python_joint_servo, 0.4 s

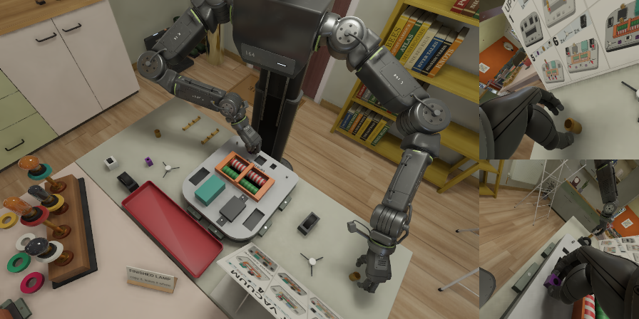R joints 57 30 -102 123 34 -48 26, 287 51 68, 1 2 -100, 17 98 2, 13, tips 13 24 104, 20 50 105, 5 50 105, -8 35 47, -18 35 43. L joints 42 68 -65 72 52 -35 45, 534 530 54, 0 0 -100, -92 -40 0, 40, tips 12 -13 104, 20 -66 106, 5 -66 106, -8 -33 56, -18 -33 50. Torso joints 812. Base. Camera 833 251 813, -52 -24 -82, -47 88 4
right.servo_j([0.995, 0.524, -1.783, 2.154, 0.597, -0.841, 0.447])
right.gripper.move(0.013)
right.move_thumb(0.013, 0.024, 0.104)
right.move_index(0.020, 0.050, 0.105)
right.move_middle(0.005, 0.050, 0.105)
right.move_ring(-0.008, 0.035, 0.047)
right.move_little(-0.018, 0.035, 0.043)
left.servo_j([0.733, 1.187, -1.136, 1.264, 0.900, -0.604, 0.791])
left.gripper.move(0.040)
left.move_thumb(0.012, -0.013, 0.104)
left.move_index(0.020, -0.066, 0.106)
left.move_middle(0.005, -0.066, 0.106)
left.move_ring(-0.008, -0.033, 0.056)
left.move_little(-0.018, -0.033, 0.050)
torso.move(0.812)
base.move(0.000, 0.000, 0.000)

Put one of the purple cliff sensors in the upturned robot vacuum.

right.servo_j([0.986, 0.524, -1.787, 2.142, 0.588, -0.832, 0.443])
right.gripper.move(0.000)
right.move_thumb(0.014, 0.037, 0.101)
right.move_index(0.019, 0.044, 0.103)
right.move_middle(0.005, 0.044, 0.103)
right.move_ring(-0.008, 0.035, 0.048)
left.move_thumb(0.013, -0.014, 0.104)
left.move_index(0.020, -0.066, 0.105)
left.move_middle(0.005, -0.066, 0.105)
left.move_ring(-0.009, -0.033, 0.056)
left.move_little(-0.017, -0.033, 0.050)
